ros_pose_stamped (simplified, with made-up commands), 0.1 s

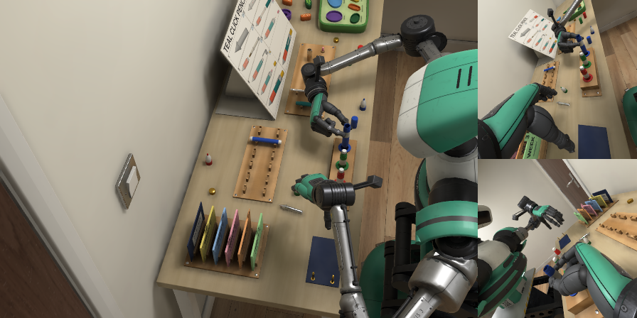R 352 -191 108, -86 49 -14, 50 87 -1, 6, tips 15 31 124, 15 59 126, 7 45 64, -10 43 57, -21 42 52. L 389 86 137, 0 0 -100, -49 87 0, 96, tips 15 12 123, 21 -106 124, 4 -106 125, -13 -107 122, -28 -104 102. Base. Camera 352 859 1298, 18 -60 -78, -98 -21 -6
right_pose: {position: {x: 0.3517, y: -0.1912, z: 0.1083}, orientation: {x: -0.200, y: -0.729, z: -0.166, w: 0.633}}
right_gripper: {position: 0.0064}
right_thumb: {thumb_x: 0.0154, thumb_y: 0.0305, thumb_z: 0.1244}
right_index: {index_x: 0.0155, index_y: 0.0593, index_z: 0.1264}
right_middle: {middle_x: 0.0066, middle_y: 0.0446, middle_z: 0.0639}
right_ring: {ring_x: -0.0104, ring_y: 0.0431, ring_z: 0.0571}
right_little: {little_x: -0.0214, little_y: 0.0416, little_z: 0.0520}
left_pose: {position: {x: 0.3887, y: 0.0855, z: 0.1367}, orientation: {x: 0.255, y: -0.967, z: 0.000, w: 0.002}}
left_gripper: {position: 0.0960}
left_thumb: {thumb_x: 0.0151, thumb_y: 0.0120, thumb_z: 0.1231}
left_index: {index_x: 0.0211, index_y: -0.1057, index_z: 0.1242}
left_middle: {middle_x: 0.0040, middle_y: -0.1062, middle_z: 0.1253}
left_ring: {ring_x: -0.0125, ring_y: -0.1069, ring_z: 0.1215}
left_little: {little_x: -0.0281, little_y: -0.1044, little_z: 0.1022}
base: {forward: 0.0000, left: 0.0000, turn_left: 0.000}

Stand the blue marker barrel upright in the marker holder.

right_pose: {position: {x: 0.3511, y: -0.1901, z: 0.1045}, orientation: {x: -0.202, y: -0.736, z: -0.170, w: 0.623}}
right_gripper: {position: 0.0000}
right_thumb: {thumb_x: 0.0158, thumb_y: 0.0385, thumb_z: 0.1224}
right_index: {index_x: 0.0168, index_y: 0.0507, index_z: 0.1231}
right_middle: {middle_x: 0.0065, middle_y: 0.0447, middle_z: 0.0632}
right_ring: {ring_x: -0.0104, ring_y: 0.0431, ring_z: 0.0569}
right_little: {little_x: -0.0213, little_y: 0.0411, little_z: 0.0516}
left_pose: {position: {x: 0.3888, y: 0.0856, z: 0.1366}, orientation: {x: 0.255, y: -0.967, z: 0.000, w: 0.002}}
